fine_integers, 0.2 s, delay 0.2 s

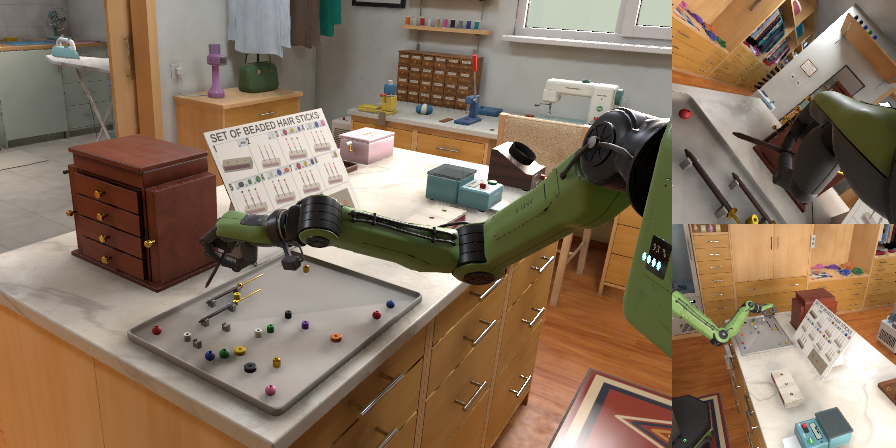R 601 -495 93, 38 -41 -83, 82 -27 51, 0, tips 17 37 106, 19 54 108, 7 45 64, -10 42 57. Base. Camera 563 497 551, -16 -92 -36, -99 15 4
60068,-49547,9314,21226,14212,1186,0,1743,3732,10575,1922,5379,10767,680,4482,6443,-995,4222,5749,0,0,0

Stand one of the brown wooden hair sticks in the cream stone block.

59641,-54792,11430,18128,14939,-954,0,1790,4108,10405,1982,5004,10570,681,4487,6439,-991,4145,5826,-1,0,1
